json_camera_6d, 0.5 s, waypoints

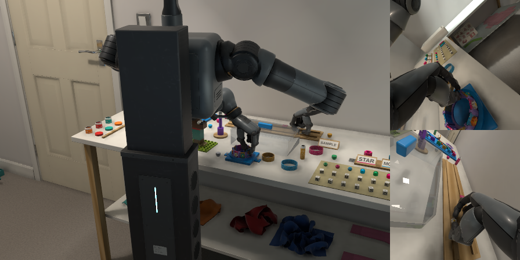R 458 13 1805, 3 92 38, -54 -31 79, 3, tips 18 32 108, 25 60 109, 6 44 75, -13 40 67. L 206 77 1594, 11 93 35, -85 -10 51, 0, tips 17 -36 124, 24 -56 125, 6 -45 64, -14 -43 56. Base. Camera 725, -3 -93 -38
{"right": {"position": [0.458, 0.013, 1.805], "rotation": [-0.843, 0.230, -0.487, -0.538, -0.307, 0.785], "gripper": 0.003, "thumb": [0.018, 0.032, 0.108], "index": [0.025, 0.060, 0.109], "middle": [0.006, 0.044, 0.075], "ring": [-0.013, 0.040, 0.067]}, "left": {"position": [0.206, 0.077, 1.594], "rotation": [-0.513, 0.354, -0.782, -0.852, -0.098, 0.515], "gripper": 0.000, "thumb": [0.017, -0.036, 0.124], "index": [0.024, -0.056, 0.125], "middle": [0.006, -0.045, 0.064], "ring": [-0.014, -0.043, 0.056]}, "base": [0.000, 0.000, 0.000]}

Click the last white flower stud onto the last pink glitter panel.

{"right": {"position": [0.457, 0.012, 1.805], "rotation": [-0.842, 0.230, -0.487, -0.538, -0.307, 0.785], "gripper": 0.000, "thumb": [0.018, 0.036, 0.105], "index": [0.025, 0.053, 0.106], "middle": [0.006, 0.044, 0.073], "ring": [-0.013, 0.040, 0.065]}, "left": {"position": [0.196, 0.086, 1.592], "rotation": [-0.766, 0.277, -0.580, -0.637, -0.202, 0.744], "gripper": 0.000, "thumb": [0.019, -0.047, 0.120], "index": [0.023, -0.046, 0.121], "middle": [0.006, -0.045, 0.064], "ring": [-0.013, -0.043, 0.057]}, "base": [0.000, 0.000, 0.000]}
